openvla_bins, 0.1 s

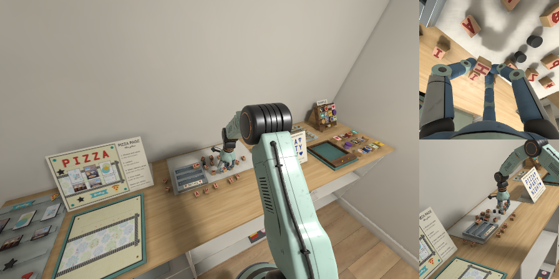R 101 172 860, -1 79 61, 81 -35 46, 19, tips 0 -34 147, 7 5 147, -8 5 146. Base. Camera 737, 0 -79 -62

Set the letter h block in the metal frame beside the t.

111 124 129 127 110 114 8 128 128 128 128 128 128 128 128 128 128 128 128
